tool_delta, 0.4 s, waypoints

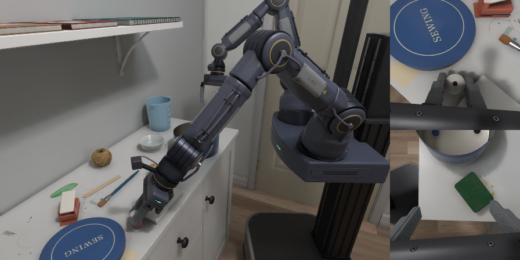R 85 382 1128, -11 95 -30, -94 0 34, 110. L -162 488 514, -61 79 -10, -15 0 99, 29. Camera 527, 0 42 91, 100 1 0

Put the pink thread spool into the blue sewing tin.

R500500500 L502500498500500500471
